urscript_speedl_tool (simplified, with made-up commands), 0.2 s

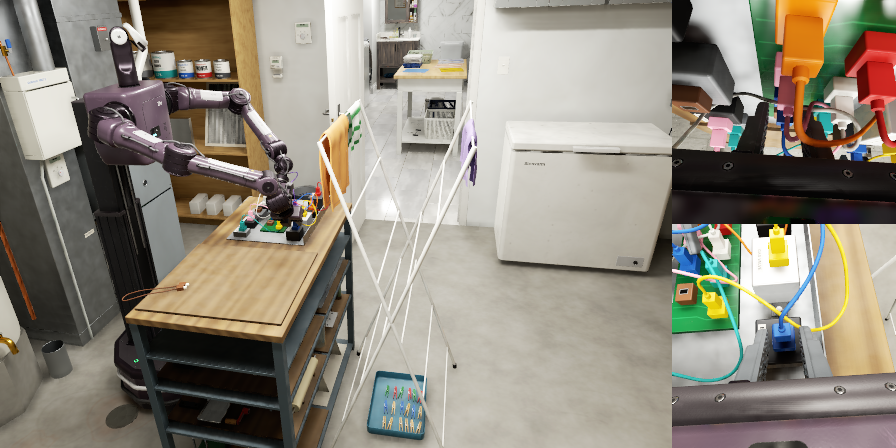R -185 771 1646, 17 71 68, 97 -1 -23, 29. L -284 803 1832, -17 71 -68, 97 0 -23, 29. Base. Camera 848, -2 43 90, 100 4 0

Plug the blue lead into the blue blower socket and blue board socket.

right: speedl(in_tool([0.029, -0.002, -0.062, 0.00, 0.00, 0.00]), a=5)
right: rq_move(188)
left: speedl(in_tool([-0.039, 0.001, -0.072, 0.00, 0.00, 0.00]), a=5)
left: rq_move(188)
set_base([0.000, 0.000, 0.00])
